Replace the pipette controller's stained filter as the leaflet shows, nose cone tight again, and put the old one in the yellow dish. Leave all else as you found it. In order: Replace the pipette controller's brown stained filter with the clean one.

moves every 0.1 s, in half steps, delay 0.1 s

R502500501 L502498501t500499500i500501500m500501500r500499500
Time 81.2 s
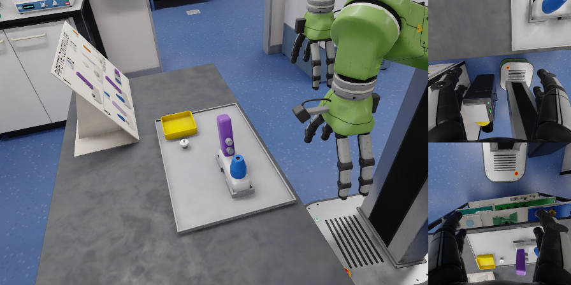C541 R561593425500600500516500401126t518426647i518574647m482574647r482426647e617556471 L553600347500600500485500599126t518574647i518426647m482426647r482574647e624557368

R491498504t500506500i500494500m500494500r500506500 L499498506500524500500t500494500i500506500m500506500r500494500
R476494510t500512500i500489500m500489500r500511500 L494496515500560500500t500488500i500512500m500512500r500488500e489514499
R454490516t500511500i500489500m500489500r500511500e492494493 L488494521500590500500t500489500i500511500m500511500r500489500e485520498
R434488523t500509499i500490499m500490499r500510499 L486494522500604500500t500491500i500511500m500511500r500489500
R421486527t500506500i500489500m500489500r500511500 L486494524500608500500t500494500i500511500m500511500r500489500
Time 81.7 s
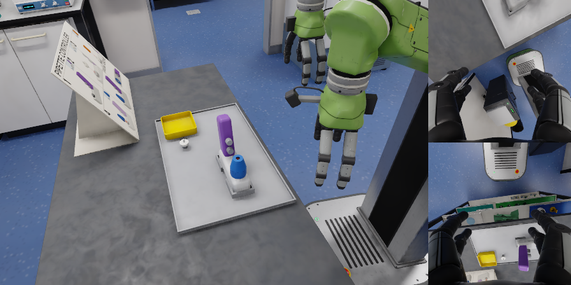C541 R554592427500600500516500401108t518438647i518562647m482562647r482438647e615555469 L551599350500600500533500594107t518561647i518439647m482439647r482561647e623560368

R414486530t500505500i500489500m500489500r500511500 L486494524500610500500t500495500i500511500m500511500r500489500e488496500
R412486531t500505500i500488500m500488500r500512500e438494476 L486492524500610500500t500495500i500511500m500511500r500489500e488490500
R411484533t500507500i500489500m500489500r500511500 L486492524500610500500t500493500i500511500m500511500r500489500e488494500
R419486530t500508500i500489500m500489500r500511500 L488494525500610500500t500492500i500511500m500511500r500489500e486498501
R431486525t500508500i500488500m500488500r500512500 L488492525501610498500t500492500i500512500m500512500r500488500e486498501
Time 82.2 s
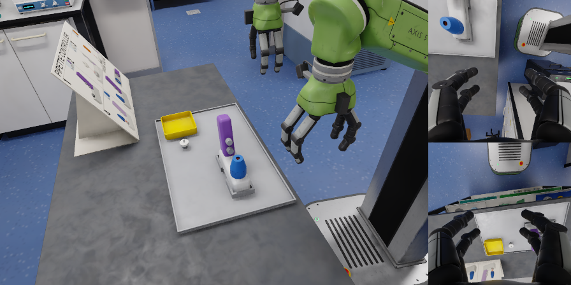C541 R530589435501600500516500401080t518448647i518545647m482545647r482455647e599552462 L547597357500600499598501520080t518551647i518455647m482455647r482545647e619560368

R449490517t500509500i500488500m500488500r500512500 L488494525501610498500t500491500i500512500m500512500r500488500e486496501
R468492512t500509500i500488500m500488500r500512500 L486492524500610500500t500491500i500512500m500512500r500488500e486496501
R484494507t500509500i500488500m500488500r500512500 L488492525502610501500t500491500i500505500m500505500r500495500e487496502
Rt500511500i500489500m500489500r500511500 L488492525502610501500t500489500i500506500m500506500r500494500e486496501
R502498501t500512500i500494500m500494500r500506500 L489492524500612500500t500488500e485494503
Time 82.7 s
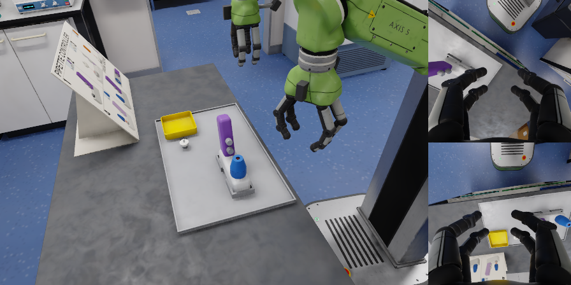C541 R519587439501600500516500401048t518463647i518527647m482527647r482473647e589549460 L543596363500600500567500426051t518537647i518470647m482470647r482530647e616559369

Rt500512500i500496500m500496500r500504500 L487492523500610500500t500495499i500509498m500509498r500491498e485496503
Rt500504499i500493498m500493498r500507498 L486492524500610500500t500484495i500526491m500526491r500474491e485496503
Rt500514495i500477491m500477491r500523491 L486494524500610500500t500496499i500505499m500505499r500495499e484498505
Rt500504500i500501500m500501500r500499500 L486492524500610500500t500500501i500492502m500492502r500508502e484496505
Rt500509498i500492497m500492497r500508497 L486492524502612501500
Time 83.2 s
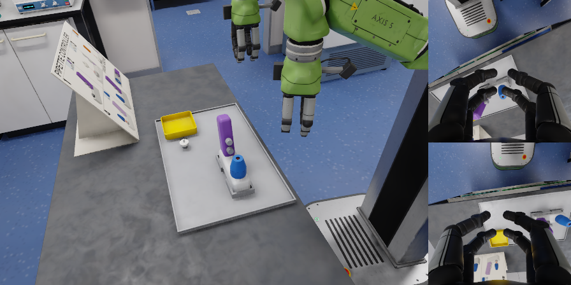C541 R519587439500600500516500401013t518481644i518509642m482509642r482491642e589550460 L539594370500600500470500405021t518522645i518486644m482486644r482514644e611558370

Rt500497502i500512504m500512504r500488504 L488492525502610501500
L489492524499610502500
L488492525499610502500
L486494524500610500500
L486492524500610500500
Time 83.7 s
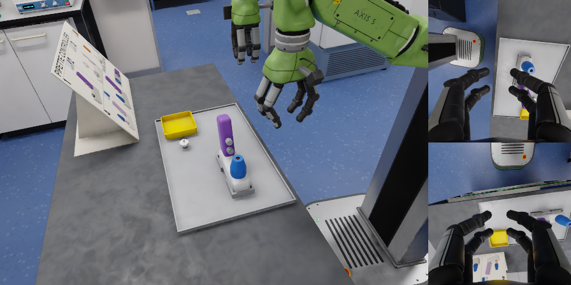C541 R519587439500600500516500401025t518479646i518520646m482520646r482480646e589550460 L535592376500600500403500477035t518525646i518474646m482474646r482526646e607558371

L487492523500610500500
L489492524502610501500
L489492524502610501500
L490494522500598500500
L490494517500576500500
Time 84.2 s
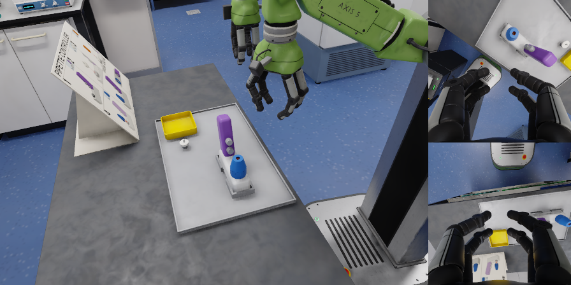C541 R519587439500600500516500401026t518479646i518521646m482521646r482479646e589550460 L530591383500600500430500572035t518525646i518474646m482474646r482526646e602556373

L495496509502548501500
hold
hold
hold
hold
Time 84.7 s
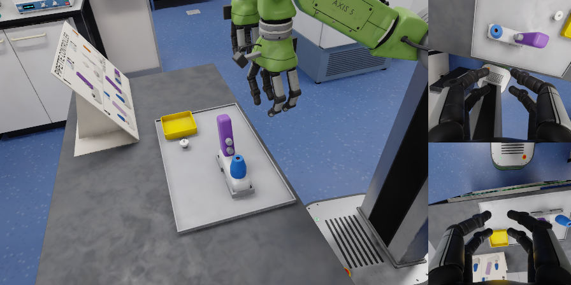C541 R519587439500600500516500401026t518479646i518521646m482521646r482479646e589550460 L529590384500600500454500589035t518525646i518474646m482474646r482526646e600555374

L503498502
R504500500 L504498500
L504498500
R503498499
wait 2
B501500501
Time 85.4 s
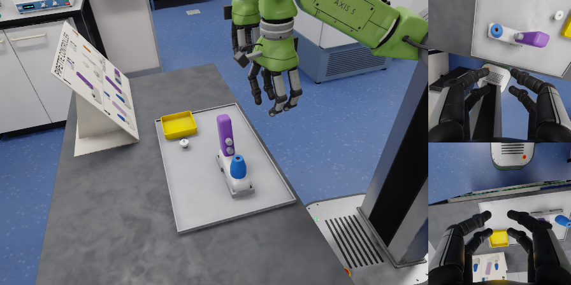C541 R520587439500600500516500401026t518479646i518521646m482521646r482479646e589550460 L530590385500600500453500589035t518525646i518474646m482474646r482526646e601555374

B509500506
B521500516
B533501525
B539501529
B541501530
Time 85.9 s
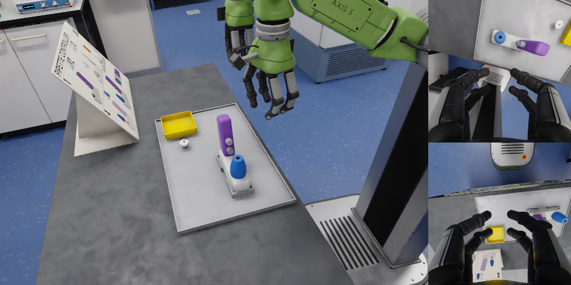C541 R513586433499600500520500402026t518479646i518521646m482521646r482479646e580550456 L525589379499600500450500586035t518525646i518474646m482474646r482526646e595555371

B535500526
B524500518
B510500508
hold
hold
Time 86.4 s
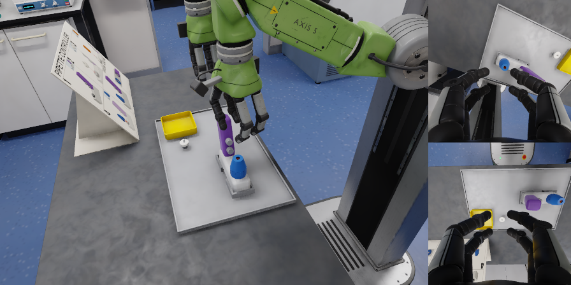C541 R494587418501600500527500404026t518479646i518521646m482521646r482479646e563550449 L511591366501600501443500582035t518525646i518474646m482474646r482526646e585555365

hold
hold
hold
hold
hold
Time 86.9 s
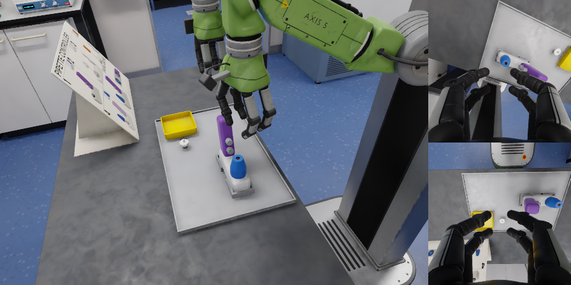C541 R496587419500600500527500404026t518479646i518521646m482521646r482479646e562550449 L513590367500600500443500582035t518525646i518474646m482474646r482526646e584555365

hold
hold
R506498502 L504498501
R500510500e496510499 L500510500e496510499
R496526499e496526499 L498526499e497526500
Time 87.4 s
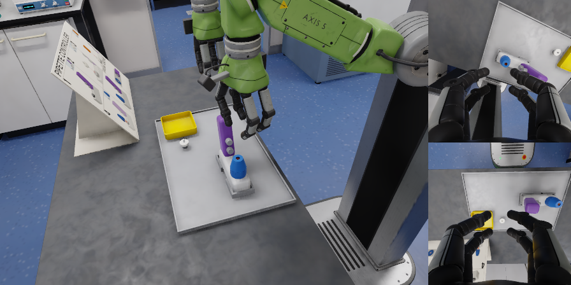C541 R497587419500600500527500404026t518479646i518521646m482521646r482479646e562550449 L513590367500600500443500582035t518525646i518474646m482474646r482526646e584555365

R498536499e498536499 L498536499e498536499
R503534500e500536500 L500534500e498534499
R504522501e500524500 L504522501e500524500
hold
L504498501
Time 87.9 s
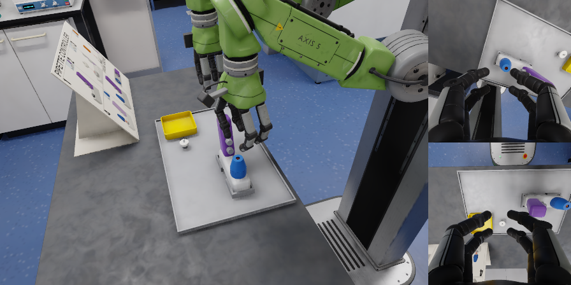C541 R496595419500600500527500404026t518479646i518521646m482521646r482479646e562557449 L512598367500600500443500582035t518525646i518474646m482474646r482526646e584563365

hold
hold
hold
L498518506500504500500
L496538512500508500500
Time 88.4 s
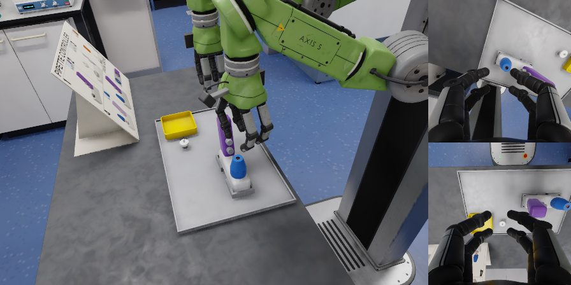C541 R496595419500600500527500404026t518479646i518521646m482521646r482479646e562557449 L512598367500600500443500582035t518525646i518474646m482474646r482526646e584564365

L493562517500512500500
L490578517500516500500
L493576512499516502500
L497564508499514502500
L501554506500510503500
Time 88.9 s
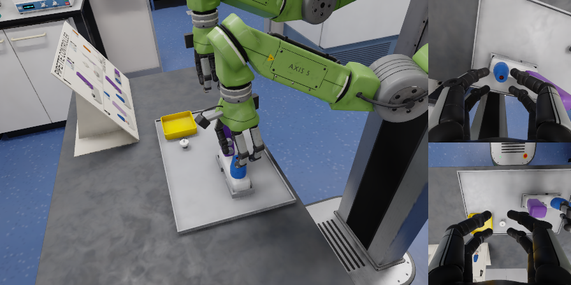C541 R496595419500600500527500404026t518479646i518521646m482521646r482479646e562557449 L510616371501600500454501589035t518525646i518474646m482474646r482526646e582579366

L502542501502508501500
L504528501500506500500
L504516501
L504508501500502500500t500497500i500503500m500503500r500497500
L504504498t500491500i500509500m500509500r500491500
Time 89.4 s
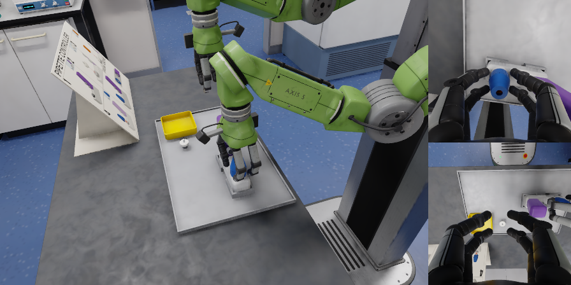C541 R496595419500600500527500404026t518479646i518521646m482521646r482479646e562557449 L510625371500600500459500591035t518525646i518474646m482474646r482526646e582587366

Lt500488500i500511500m500511500r500489500
Lt500499500i500502500m500502500r500498500
L502500501t500495497i500508497m500508497r500492497
Lt500490495i500516493m500515493r500485493
Lt500488495i500517493m500517493r500483493
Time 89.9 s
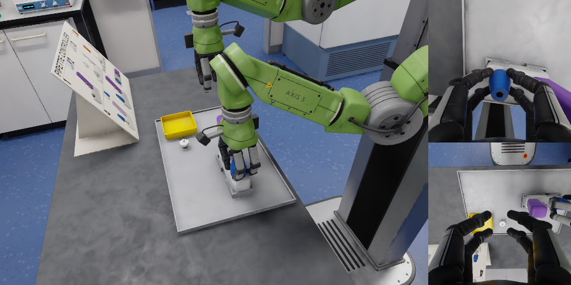C541 R496595419500600500527500404026t518479646i518521646m482521646r482479646e562557449 L510625371501600500460500592020t518518646i518482646m482482646r482518646e582588366

Lm500515494
hold
L503498500500478500500
L503498500500448500500
L501498498500420500500
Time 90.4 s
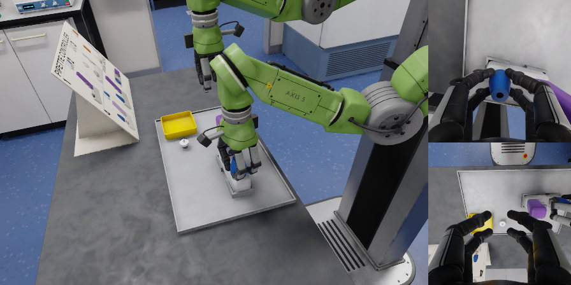C541 R496595419500600500527500404026t518479646i518521646m482521646r482479646e562557449 L510626371501600500449500586015t519516645i518485645m482485645r482515645e582588366

L501498498499402502500t500488495i500518492m500518492r500482492e499498502
L502498501499394502500t500487495m500519492r500481492
L502496501500394500500t499490496i500515494m500514494r500485494
L503498500500394500500t499488495i500518492m500517492r500482492
L503498500500392500500t499486494i500521490m500520491r500479490
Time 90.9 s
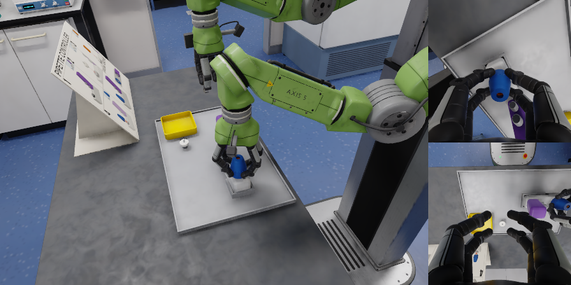C541 R496595419500600500527500404026t518479646i518521646m482521646r482479646e562558449 L510625371500600500401500512015t519515645i518485645m482485645r482515645e583587366

L502498501500392500500t500485493i500523489m500522489r500477489e499494502
L502498501500392500500
L501498498500394500500
L503498500500394500500m500521490
L503498500500394500500
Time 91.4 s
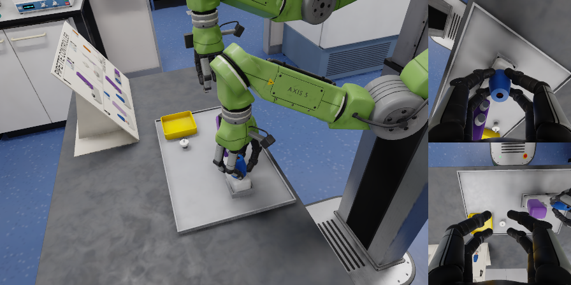C541 R496595419500600500527500404026t518479646i518521646m482521646r482479646e562558449 L510625371500600500437500423014t519515645i518485645m482486644r482515645e584585366

L502498501500394500500e499492502
L502498501500392500500
L503498500500392500500
L503498500500394500500
L503498500500394500500
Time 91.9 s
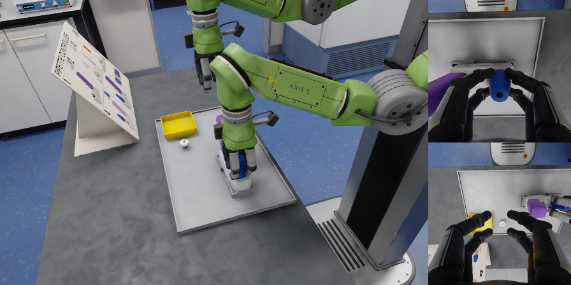C541 R496595419500600500527500404026t518479646i518521646m482521646r482479646e562558449 L510625371500600500540500408014t519515645i518485645m482486644r482515645e585581366

L502498501500392500500e498490499
L502496501500392500500
L502496501500394500500
L503498500500394500500
L503498500500392500500e500490500
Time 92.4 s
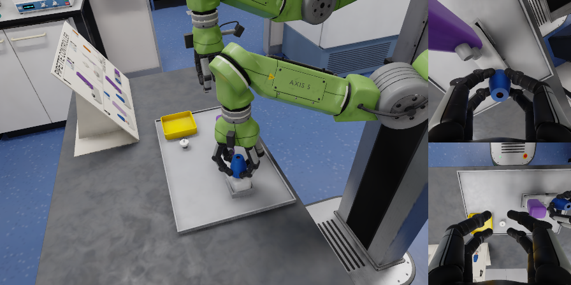C541 R496595419500600500527500404026t518479646i518521646m482521646r482479646e562558449 L510625371501600500597499475014t519515645i518485645m482486644r482515645e585578366

L503498500500392500500
L502498501499394502500
L502498501499394502500
L503498500500394500500
L503498500500394500500e498488499
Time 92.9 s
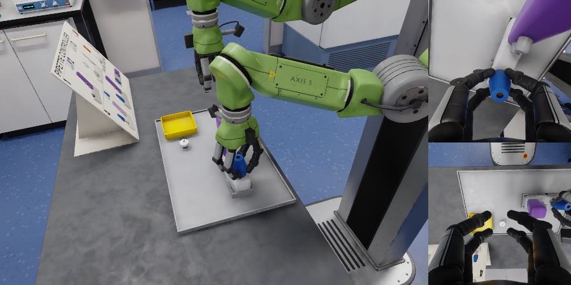C541 R496595419500600500527500404026t518479646i518521646m482521646r482479646e562558449 L510625371501600500566500575014t519515645i518485645m482486644r482515645e586574366

L502498501500394500500
L502498501499392502500
L502498501499392502500
L503498500500394500500t499487494i501521490m501519491r501480490e500490500
L503496500500414500500t499494498i501510497m501509497r501490497
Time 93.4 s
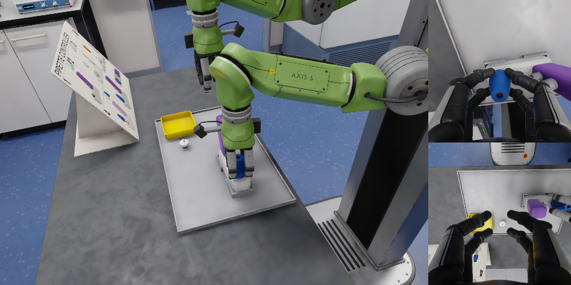C541 R496595419500600500527500404026t518479646i518521646m482521646r482479646e562558449 L510625371500600500482500598014t519515645i518485645m482486644r482515645e586570366

L501498498500444500500t500501500i500500501m500500501r500500501
L500498500500460500500i500499500m500499500r500501500
L502498501500464500500t500501499i500499499m500499499r500501499
L502498501499474502500t500501500i500498499m500499499r500501499
L503498500499488502500t500503500i500497500m500497500r500504500
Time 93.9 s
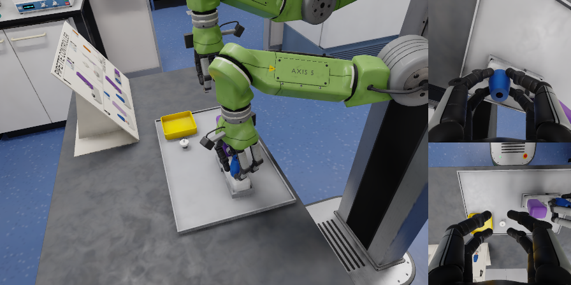C541 R496595419500600500527500404026t518479646i518521646m482521646r482479646e562558449 L510625371501600500438500579019t519517645i518482645m482483645r482517645e586566366

Re498502499 Lt500507501i500493501m500493501r500508501e497474500
Lt499508501i500493501m500491501r500509501
Lt499505501m500494501r500505501
hold
L502498501500516500500
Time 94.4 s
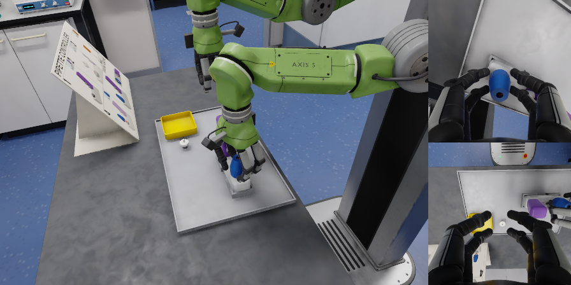C541 R496595419500600500527500404026t518479646i518521646m482521646r482479646e562558449 L510625371500600500436500577035t519526646i518475646m482475646r482526646e587559366

L502498501500546500500
L503498500500576500500
L503500500500594500500
L502500501500602500500
L502498501500606500500
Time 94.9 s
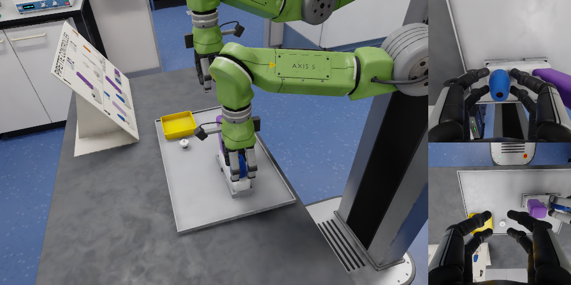C541 R496595419500600500527500404026t518479646i518521646m482521646r482479646e562558449 L510625371500600500490500600035t518526646i518474646m482474646r482526646e587561366

L502498501502608501500e498518499
L503500500503606500500
L503500500500606500500
L503498500500608500500
L503498500500606500500
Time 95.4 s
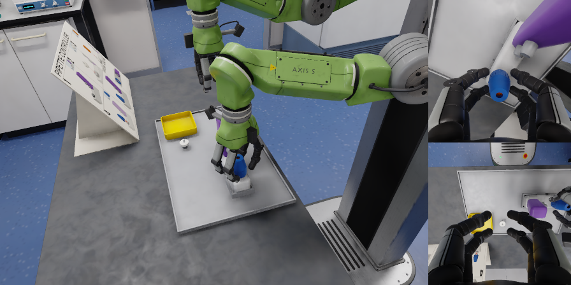C541 R496595419500600500527500404026t518479646i518521646m482521646r482479646e562558449 L510625371500600500579500562035t518526646i518474646m482474646r482526646e587565366

L500498500500606500500
L502500501500606500500
L502498501500608500500
L503498500500608500500
L503500500500606500500
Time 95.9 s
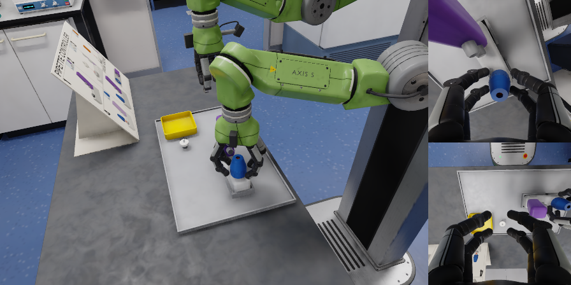C541 R496595419500600500527500404026t518479646i518521646m482521646r482479646e562558449 L510625371500600500594500467035t518526646i518474646m482474646r482526646e587568366

L503500500500606500500
L500498500500606500500
L502498501500606500500
L502498501500606500500
L503500500500608500500
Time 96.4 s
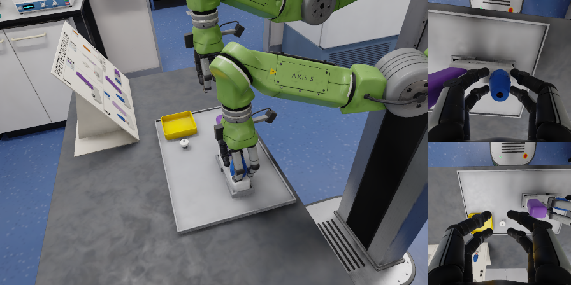C541 R496595419500600500527500404026t518479646i518521646m482521646r482479646e562558449 L510625371500600500523500403035t518526646i518474646m482474646r482526646e586571366

L503500500500606500500
L503498500500606500500
L502498501500608500500
L503500500500608500500
L502500501500606500500
